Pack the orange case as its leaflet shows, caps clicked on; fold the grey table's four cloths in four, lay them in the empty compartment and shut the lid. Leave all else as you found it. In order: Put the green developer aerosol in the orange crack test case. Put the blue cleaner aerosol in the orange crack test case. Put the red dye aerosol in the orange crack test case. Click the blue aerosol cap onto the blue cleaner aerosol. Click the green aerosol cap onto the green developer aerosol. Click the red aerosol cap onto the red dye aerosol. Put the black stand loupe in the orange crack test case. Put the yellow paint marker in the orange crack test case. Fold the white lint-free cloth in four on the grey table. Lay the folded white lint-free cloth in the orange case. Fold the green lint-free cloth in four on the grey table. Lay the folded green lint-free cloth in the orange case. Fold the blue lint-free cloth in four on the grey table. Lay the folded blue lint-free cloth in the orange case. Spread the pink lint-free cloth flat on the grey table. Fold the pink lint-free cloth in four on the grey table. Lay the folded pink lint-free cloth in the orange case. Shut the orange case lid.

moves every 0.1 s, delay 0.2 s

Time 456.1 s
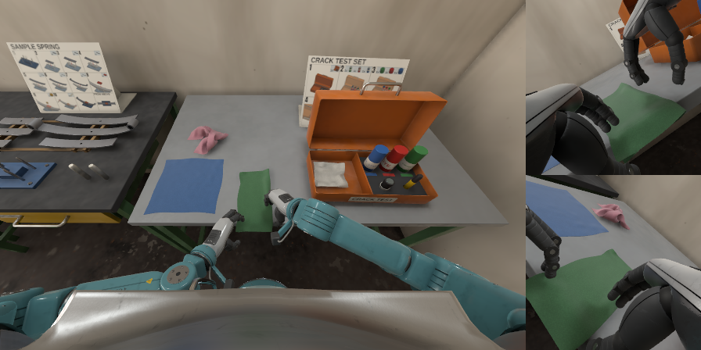C554 R507630306482598501470494595056t515511625i521582625m504582625e589600256 L479637295535587534490539408056t515489624i521418625m504417625e390592241 E500554

R499506485511507503500 L500504500511500500500
R498508488516503503500 L501505500512500500500
R497510490518501503500 L502505501512500500500
R496511491518500503500 L502506501511500500500
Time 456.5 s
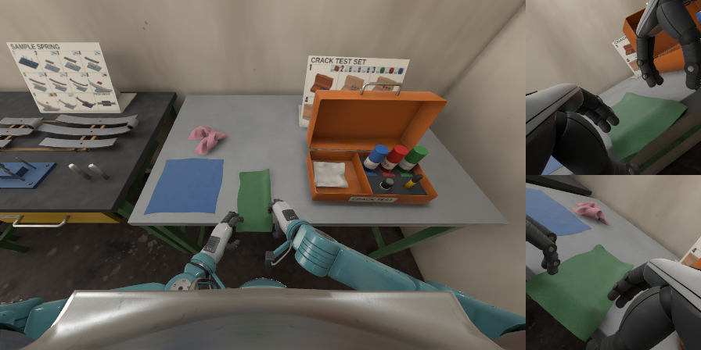C554 R507632300478596515486482597056t515511625i521582625m504582625e589603244 L479639295536581547490553416056t515489624i521418625m504417625e390593237 E500554

R495512493519500502500 L501506502511500500500
R495512494519501502500e498501479 L501505502512500500500
R495511496519500503500 L501505502512500500500
R496510498519499503500 L502505503511500500500
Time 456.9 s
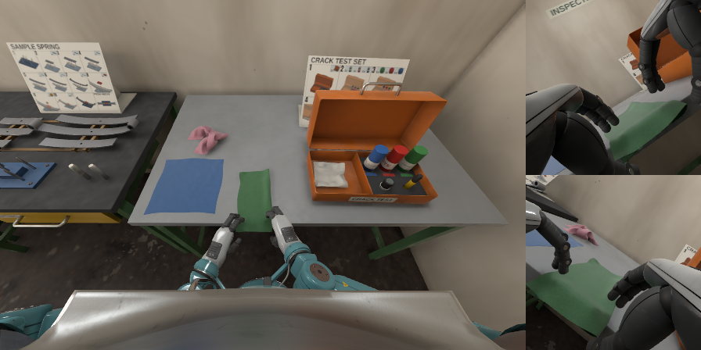C554 R505637297474588540488456589056t515511625i521582625m504582625e590604232 L479641296536572560490567426056t515489624i521418625m504417625e393595235 E500554

R496510500519498502500 L502505504511500500500
R496509501519498501500 L502505504511500500500
R497509503518498502500 L501505504512500500500
R497508505518498502500 L501505504512500500500
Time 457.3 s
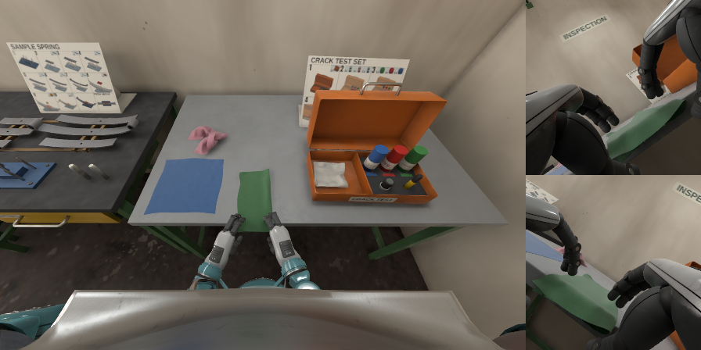C554 R503641297471573562489433574056t515511625i521582625m504582625e588605227 L480643298536560571490578439056t515489624i521418625m504417625e397598235 E500554

R497508505519498502500 L501505504511500500500
R497508505518498502500 L501504504510500500500
R497507505516498502500 L501504504509500500500
R498506504512498501500 L501504503508500500500
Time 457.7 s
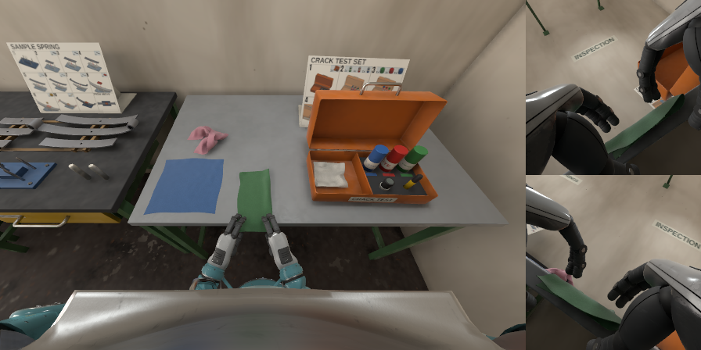C554 R502643299467553578489416553056t515511625i521582625m504582625e584606230 L481644300536547580490588453056t515489624i521418625m504417625e402601237 E500554

R499504503509499500500 L501503502506500500500
R499502502505499500500
hold
R500500500500500500500
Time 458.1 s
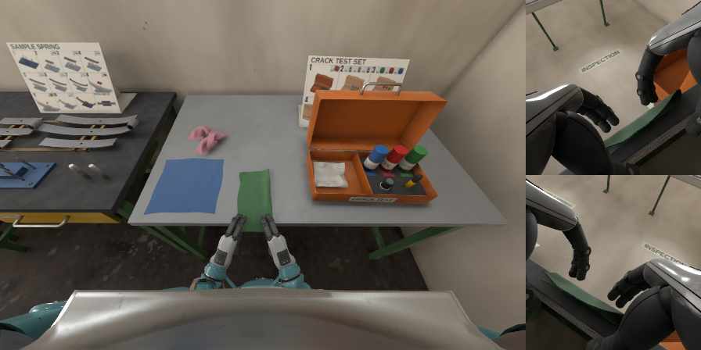C554 R501645301464539585489408538056t515511625i521582625m504582625e578608235 L481645301536538585490592463056t515489624i521418625m504417625e407603239 E500554

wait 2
R499499500t500501500i500499500m500499500 L501499501t500498500i500501500
R499498501t500506500i500496500m500498500 L501498501t500493500i500504500m500502500
R500497500t500502500i500498500 L501496501t500497500i500502500
R501496500t500505500i500495500m500495500 L500496500t500495500i500505500m500505500
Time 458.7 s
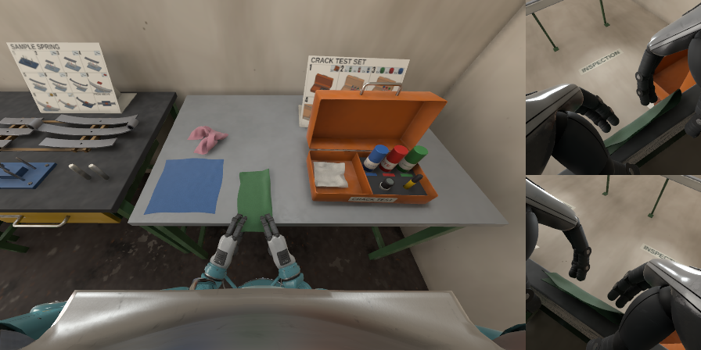C554 R501645301464538585489408537056t515511625i521582625m504582625e578608236 L481645301536539585490592462056t515488624i521418625m504417625e407603239 E500554

R500496499t500504500i500495500m500495500 L500496499t500496500i500505500
R500496499i500495500m500495500 L500496498m500505500
R501496499t500504500i500495500m500495500 L500496499t500497500i500504500m500504500
R501496499t500504500i500495500m500495500 L500496499t500497500i500504500m500504500
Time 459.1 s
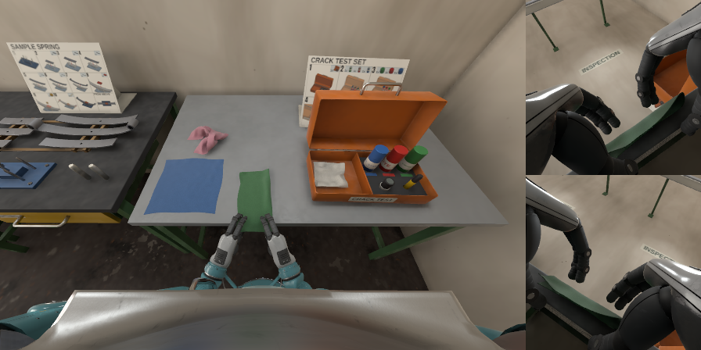C554 R501643301464539585489408537046t515516625i521577625m504577625e579608236 L481643301536539585490592462045t515483624i521423625m504422625e406603239 E500554

R501496498t500505500i500495500m500495500 L500496498t500496500i500504500m500504500
R500496498t500505500i500495500m500495500 L499496498t500496500i500504500m500504500
R500497498t500505500i500496500m500495500 L499497498t500496500i500504500m500504500
R500497497t500505500i500495500m500495500 L500497497t500496500i500504500m500504500
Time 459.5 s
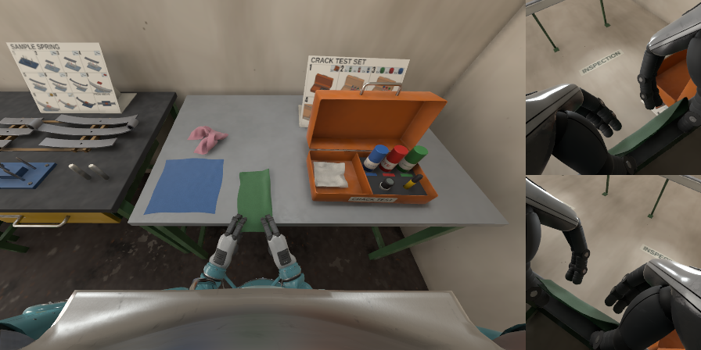C554 R501642301464539585489408537035t515521625i521571625m504571625e580608235 L481642301536539585490592462036t515479624i521428625m505427625e405602238 E500554

R500498497t500505500i500496500m500496500 L500498497t500496500i500504500m500504500
R500498497t500504499m500498499 L500498497t500496500i500504500m500504500
R501498497t500510497i500494498m500496498 L500498497t500496500i500504500m500504500
R501498497t500504500i500495500m500495500 L500498497t500496500i500504500m500504500
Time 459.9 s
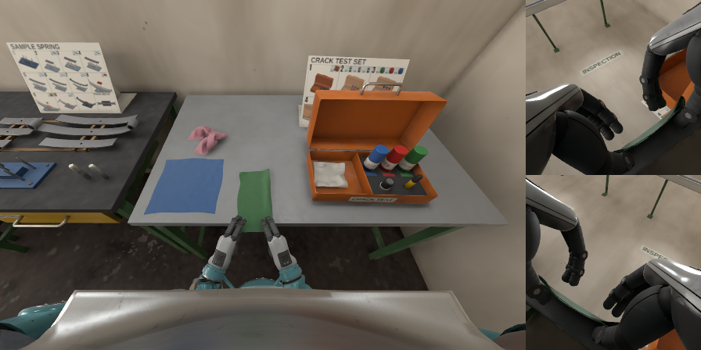C554 R501640299464539585489408537023t515527625i521565625m504565625e581607234 L481640300536539585490592462027t515474624i521433625m505432625e404602238 E500554

R500499497m500497501 L500499497t500496500i500504500m500504500
R500500497t500500501i500498501m500497501 L500499497t500496500i500504500m500504500
R500500497t500503500i500495500m500495500 L499500497t500496500i500504500m499504500
R500500497t500505500i500495500m500495500 L499501497t499496500i500504500m499504500
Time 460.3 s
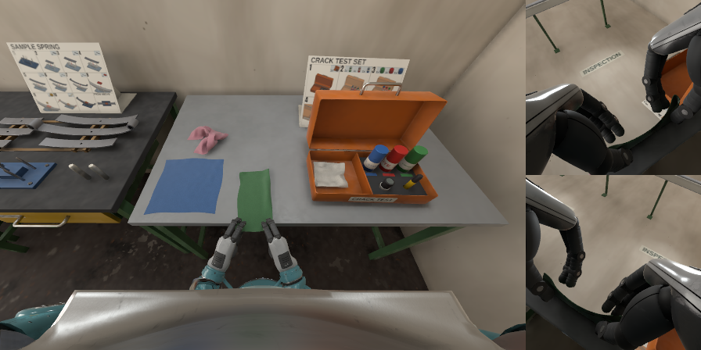C554 R501640298464539585489408537013t515533624i521560625m504561625e582607234 L481640298536539585490592462017t516470624i521438625m505437625e404602237 E500554

R500501498i500495500m500495500 Lt499496500i500504500m500504500
R501501499t500504500i500495500m500495500 L500501499t500495500i500505500m500505500
Rt500504500i500494500m500495500 Lt500495500i500505500m500505500
Rt500505500i500494499m500495500 Lt500495500i500505500m500505500
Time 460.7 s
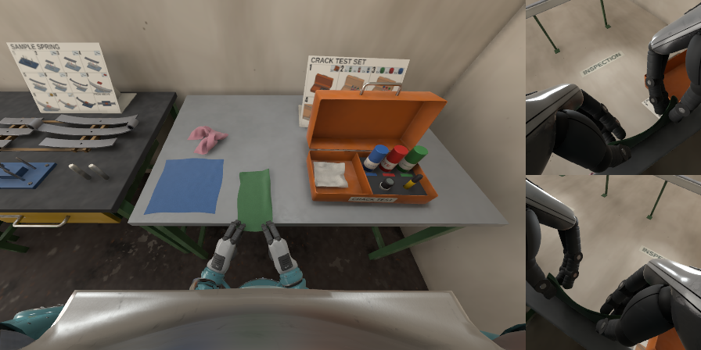C554 R501640297464539585489408537004t515536624i521555626m504556625e582607233 L481640297536539585490592462008t515465624i521443625m504441625e403602236 E500554

Rt500506500i500494499m500494500 Lt500495500i500505500m500505500
Rt500505499i500497499m500498499 Lt500493500i500506499m500505500
R500501500t500513496i499491497m500495497 Lt500492499i500507498m500506500
Rt501522492i498487494m500492495 Lt500494498i499505498m500502499
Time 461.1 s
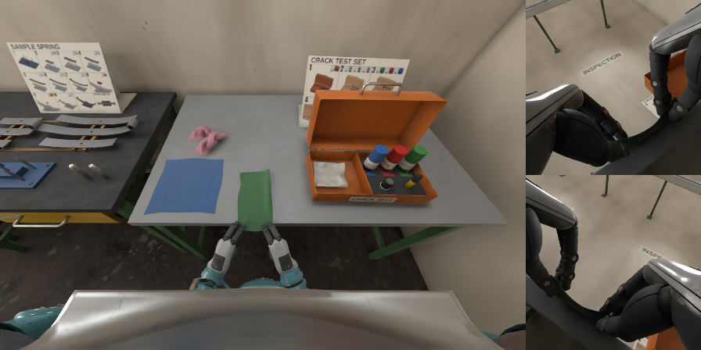C554 R501640297464538585489408537000t516537626i522552626m504552627e582607233 L481640297536539585490592462000t515462625i521447626m504447626e404602236 E500554

Rt502526490i498484493m501490495 Lt501485495i498510496m501505497
Rt502525490 Lt502478492i498515494m501508496
Lt502475490i498517493m501509495
hold
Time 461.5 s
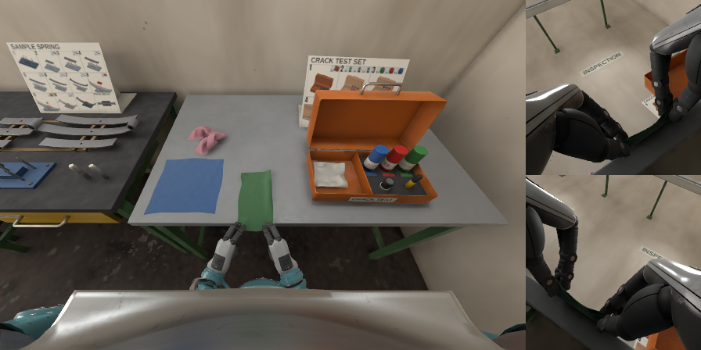C554 R501640297464538585489408537000t515538625i520551626m504552626e582607233 L481640297536539585490592462000t515461626i521448626m504448626e404602236 E500554

Lt502475490
hold
hold
hold
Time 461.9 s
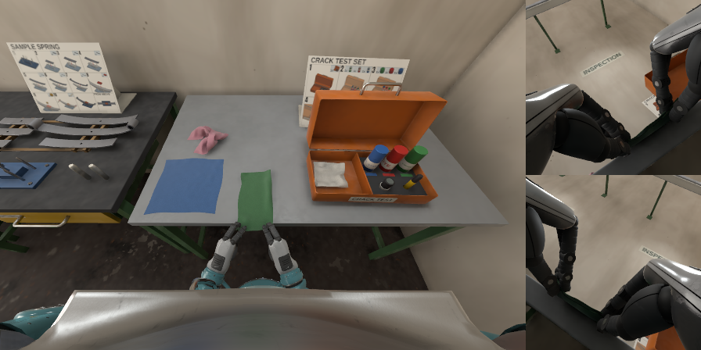C554 R501640297464538585489408537000t515538625i519551626m505551626e582607233 L481640297536539585490592462000t516461626i525451625m504449626e404602236 E500554

R500493502498500500500 L500494502498499500500
R500487506495500500500 L500488506496499500500
R500481510492500500500 L500480509493500500500
R500475512491500500500 L500475512491500500500
R500471514490500500500 L500471514490500500500
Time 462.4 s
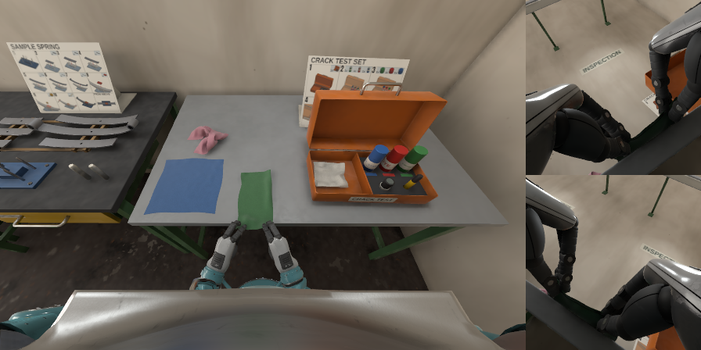C554 R501638298464541584489409540000t515538625i519551626m505551626e584607233 L481638298535541584490591460000t516461626i525451625m504449626e402601236 E500554

R500469515489500500500 L501469516489500500500e484489507
R501468516489500500500 L501468517489500500500
R501468517489500500500 L501468517488500500500
R501469518489500500500e502499509 L501469517488500500500
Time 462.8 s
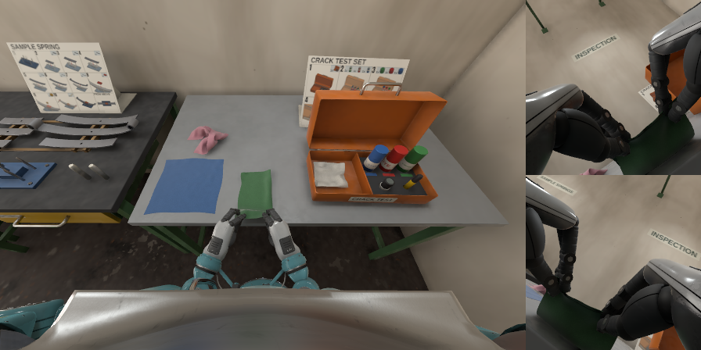C554 R501627304464553577489416554000t515538625i519551626m505551626e588605231 L481627304535553577490584447000t516460626i525451625m504449626e395597238 E500554

R501469518489500501500e501499517 L500469518489500500500
R502469519489500500500e500499523 L501469519489500499500
R501470518489500500500e497499528 L501470518489500499500
R501470518489500500500e496497533 L501470518489500500500
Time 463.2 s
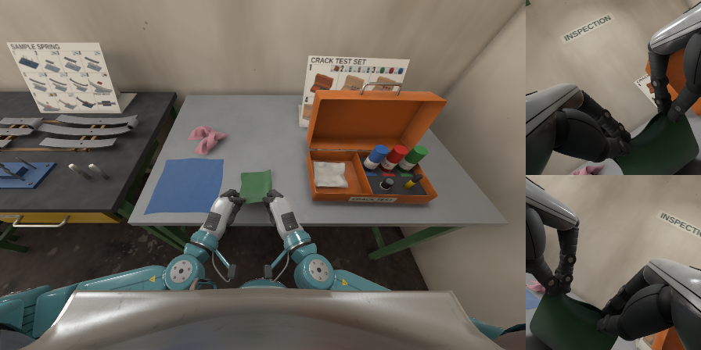C554 R502614311464565567490426566000t515538625i519551626m505551626e590604234 L481614311535566567490574433000t516460626i525451625m504449626e392593242 E500554

R501470518489500500500 L501470518489500500500
R501470519488500500500 L501470519489500500500e502487535
R501471519488500500500 L501471519489500500500
R502471520489500500500 L502471520489501500500
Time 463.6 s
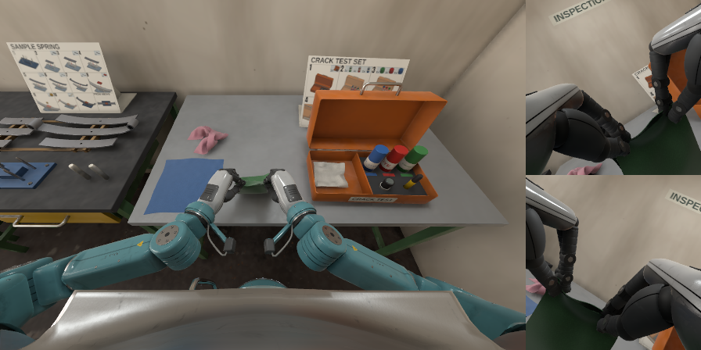C554 R502601318464575556490437577000t515538625i519551626m505551626e588603248 L482601318535575556491562422000t516460626i525451625m504449626e392590253 E500554

R502471520490500500500 L502472520489500500500
R502472520490500500500 L502472520489500500500
R502473521489500500500e488481539 L502472521489500500500
R502472522489500500500 L502473522490500500500
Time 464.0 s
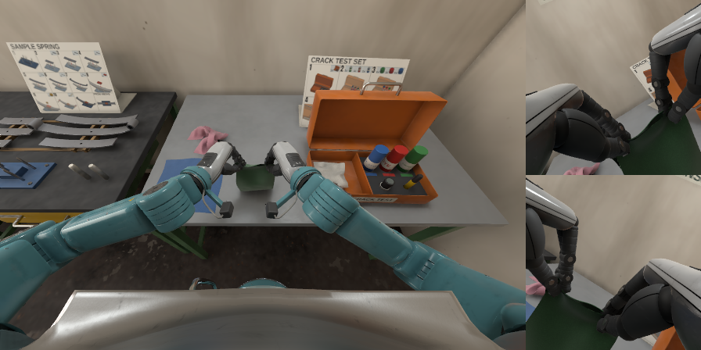C554 R503589326464583543490451586000t515538625i519551626m505551626e583599264 L483589326535583543490549414000t516460625i525451625m504449625e394584268 E500554

R503472523490500500500 L502473522490500500500e510475529
R503473522490500500500 L502473522489500500500
R502473522490500500500 L502473522489500500500
R502474521490500500500 L502474521490500500500
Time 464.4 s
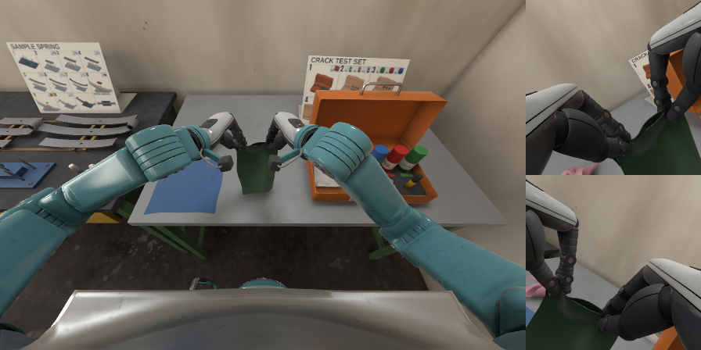C554 R504578335464589530489465593000t515538625i519551626m505551626e577591279 L483578335536588530490536407000t516460626i525451625m504449625e398575281 E500554

R502476519491500500500 L501476519492500500500
R502481515493500500500e498476520 L501481515493500500500
R502486511496500500500e505478515 L501486511495500500500
R502493506498500500500e506486508 L501493506
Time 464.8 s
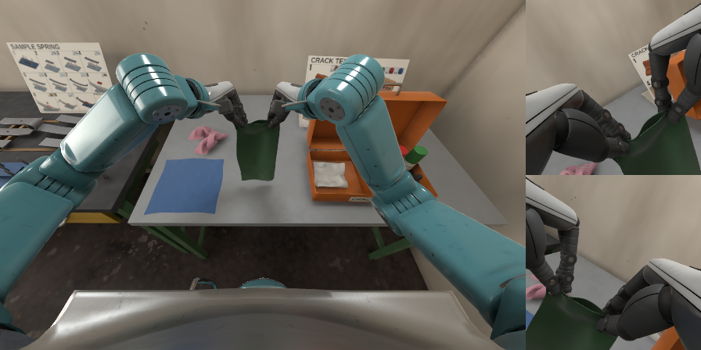C554 R504567343464592516489479597000t515538625i519551626m505551626e571581290 L484567343535592517490522403000t516460625i525451625m504449625e404565291 E500554

hold
R500500500
hold
hold
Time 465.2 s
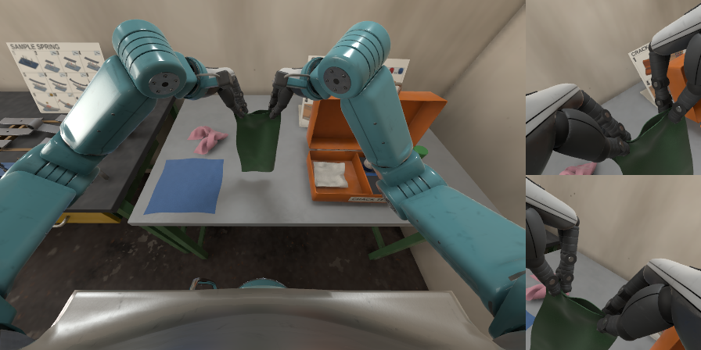C554 R505564346464593512489483598000t515538625i519551626m505551626e573575295 L485563346535593513490517402000t516460625i525451625m504449625e406562294 E500554

hold
hold
hold
hold
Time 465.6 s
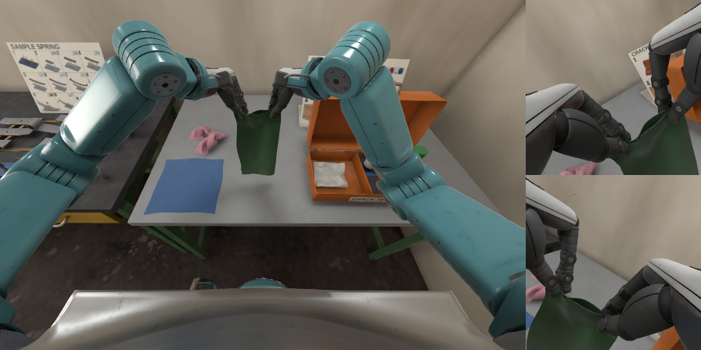C554 R505563346464592512489483598000t515538625i519551626m505551626e573575295 L485564346535593513490517402000t516460625i525451625m504449625e406562294 E500554

hold
hold
hold
hold
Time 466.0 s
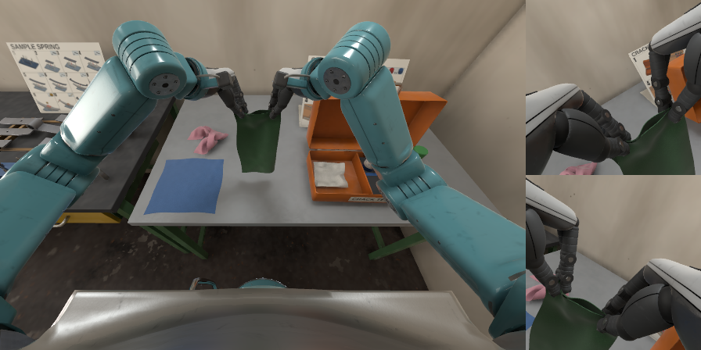C554 R505563346464592512489483598000t515538625i519551626m505551626e573575294 L485564346535593513490518402000t516460625i525451625m504449625e406562294 E500554

hold
hold
hold
hold
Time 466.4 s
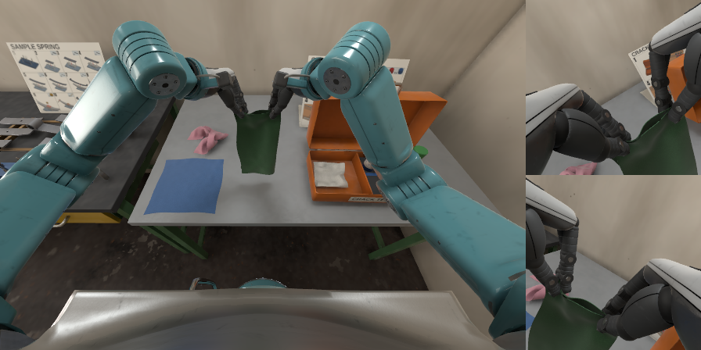C554 R505563346464592512489483598000t515538625i519551626m505551626e573575294 L485564346535593513490518402000t516460625i525451625m504449625e406562294 E500554

hold
hold
hold
hold
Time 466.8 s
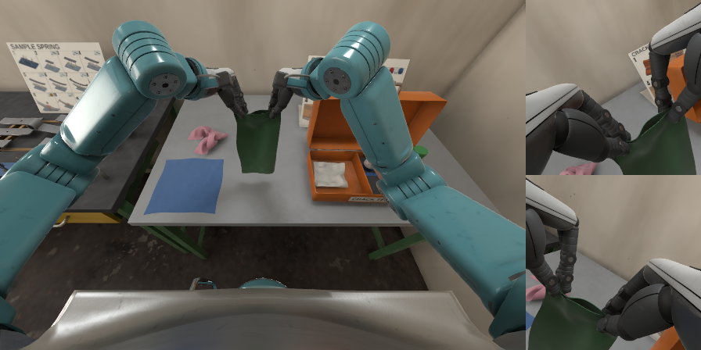C554 R505563346464592512489483598000t515538625i519551626m505551626e573575294 L485564346535593513490518402000t516460625i525451625m504449625e406562294 E500554

hold
hold
hold
hold
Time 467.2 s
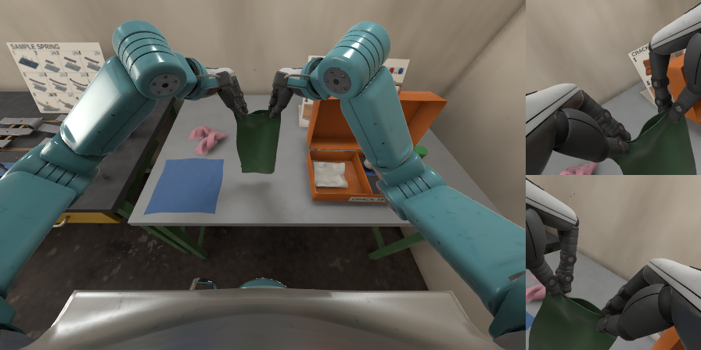C554 R505563346464592512489483598000t515538625i519551626m505551626e573575294 L485564346535593513490518402000t516460625i525451625m504449625e406562294 E500554

hold
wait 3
B500498500
B499492500
B497481500
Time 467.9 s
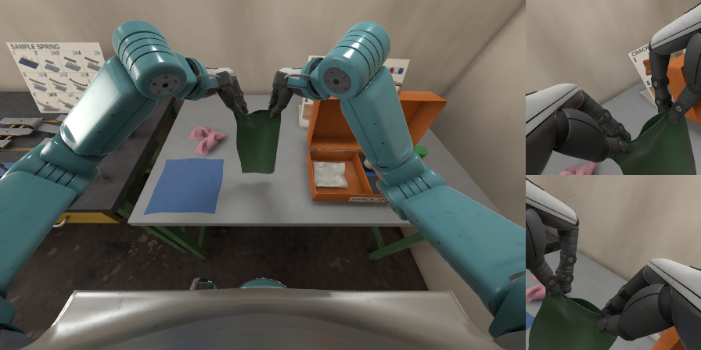C554 R505563346464592512489483598000t515538625i519551626m505551626e573575294 L485564346535593513490518402000t516460625i525451625m504449625e406562294 E500554

B496470500
L503499499 B495459500
B493450500
B492444500
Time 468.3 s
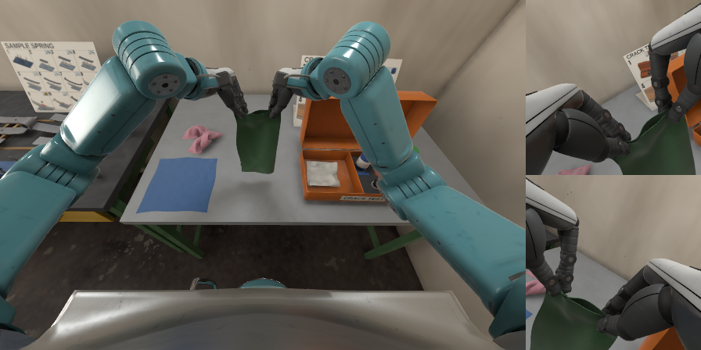C554 R505563346464593512489483598000t515538625i519551626m505551626e571575295 L485563346536593513490518402000t516460625i525451625m504449625e404562294 E500554

B492440500
B492437500
B492437500
B492439500
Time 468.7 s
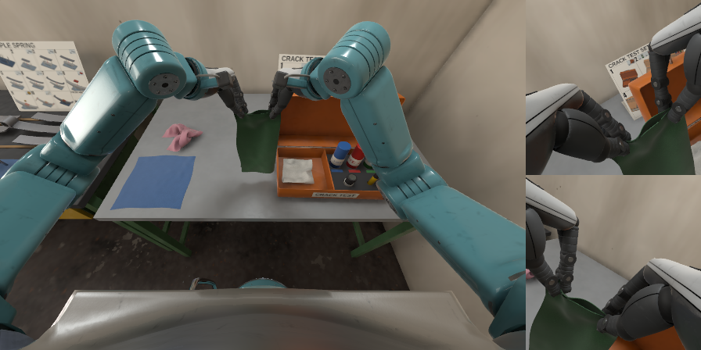C554 R505563346464592513489483598000t515538625i519551626m505551626e569575295 L485563346536593513490518402000t516460625i525451625m504449625e403562294 E500554

B492443500
B493449500
B494458500
B495468500
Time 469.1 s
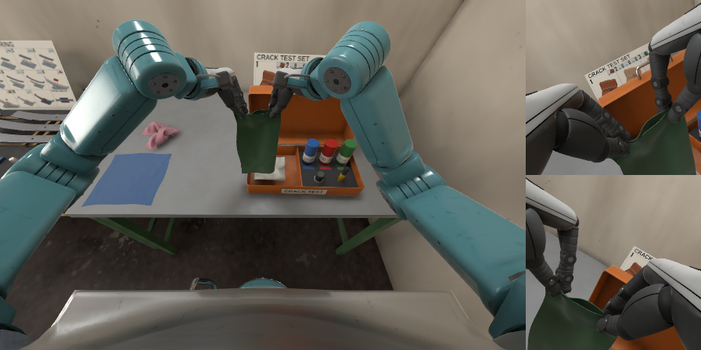C554 R505563346464592512489483598000t515538625i519551626m505551626e570575295 L485563346535593513490518402000t516460625i525451625m504449625e403562294 E500554

B497479500
B499490500
hold
hold
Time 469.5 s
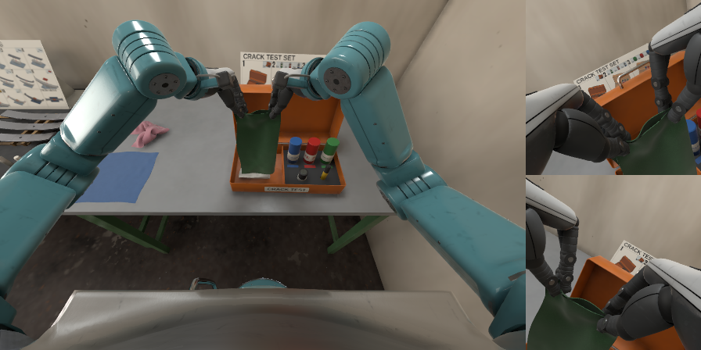C554 R505563346464592513489482598000t515538625i519551626m505551626e572575295 L484563346535593513490518402000t516460625i525451625m504449625e405562294 E500554

hold
hold
hold
hold
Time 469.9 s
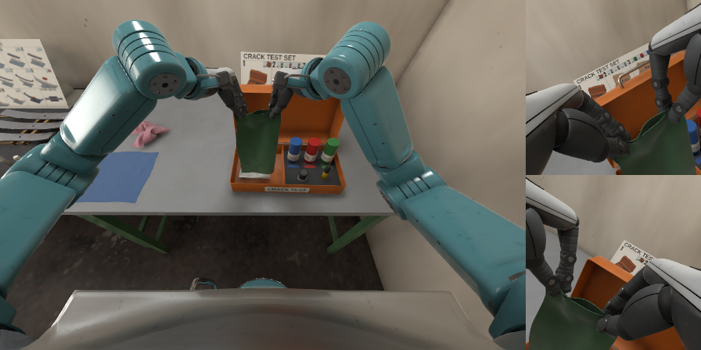C554 R505563346464592512489483598000t515538625i519551626m505551626e573575295 L485563346535593513490518402000t516460625i525451625m504449625e406562294 E500554

hold
hold
hold
R500500500 L500500500
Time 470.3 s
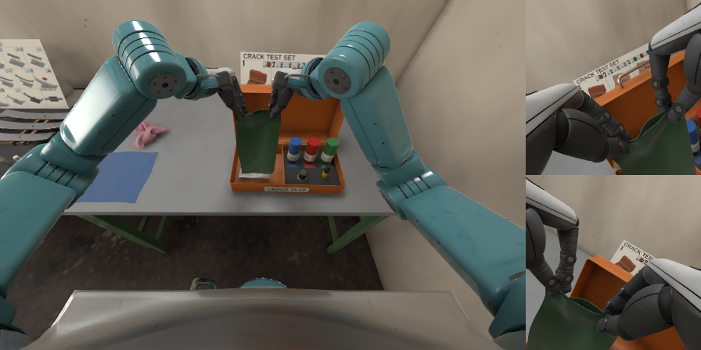C554 R505563346464592512489483598000t515538625i519551626m505551626e573575295 L485563346535593513490518402000t516460625i525451625m504449625e406562294 E500554

hold
hold
hold
hold
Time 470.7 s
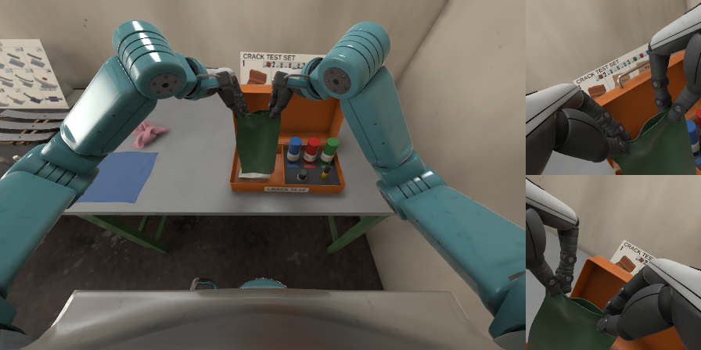C554 R505563346464592512489483598000t515538625i519551626m505551626e573575295 L485563346535593513490518402000t516460625i525451625m504449625e406562294 E500554

hold
R500504500 L500503500
R500508501 L500508500
R501512501 L500512501
R501515501 L500515501
R500517503 L499518502
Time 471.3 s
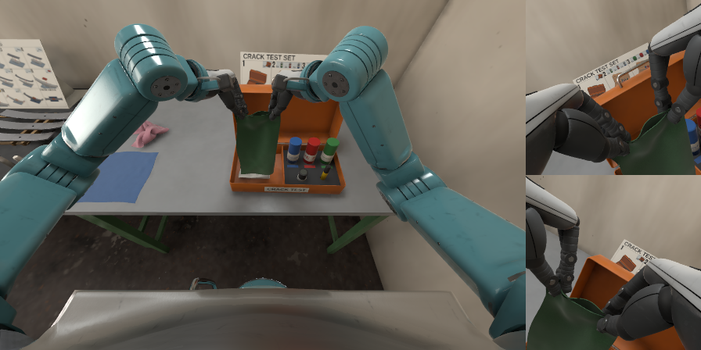C554 R505565346464592512489483598000t515538625i519551626m505551626e573576294 L485565346535593513490518402000t516460625i525451625m504449625e406563293 E500554

R500519504 L499519504
R500519506499500500500 L499519506499500500500
R501518507498500500500 L500518507498500500500
R501517509498500500500 L500517509498500500500
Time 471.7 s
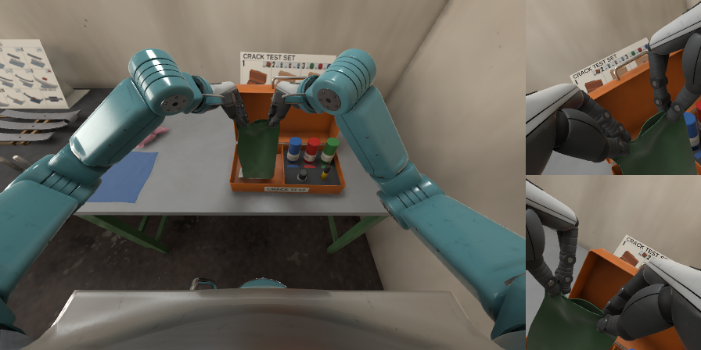C554 R505572347464593512489483598000t515538625i519551626m505551626e574579291 L485572347535593513490517402000t516460625i525451625m504449625e405567291 E500554

R500517510498500500500 L500517510498500500500
R500517511498500500500 L499517511498500500500
R500516512498500500500 L499516511498500500500
R500515513498500500500 L500515512498500500500
